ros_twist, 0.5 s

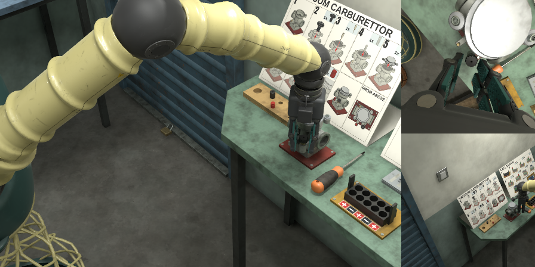R 812 -307 97, -1 0 -100, 79 -62 -1, 30. Camera 175 -1190 1051, 29 70 -65, 90 -42 -5

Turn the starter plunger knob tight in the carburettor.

twist: {linear: {x: -0.011, y: 0.012, z: 0.000}, angular: {x: -0.01, y: 0.00, z: -0.88}}
gripper: {position: 0.026}
